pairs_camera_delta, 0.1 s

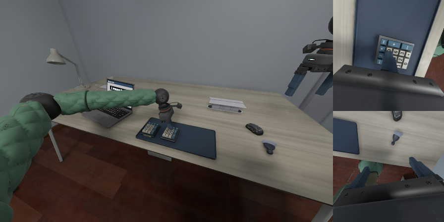R 499 -69 398, 0 85 52, 100 -3 5, 110. L 29 102 687, 28 87 41, -35 49 -80, 0. Camera 1244, 0 -85 -52

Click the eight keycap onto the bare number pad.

R: position x=+0 y=+0 z=+1 | L: position x=+1 y=+15 z=+8 rotation rx=-0.3 ry=-0.1 rz=+0.1 grip=+1
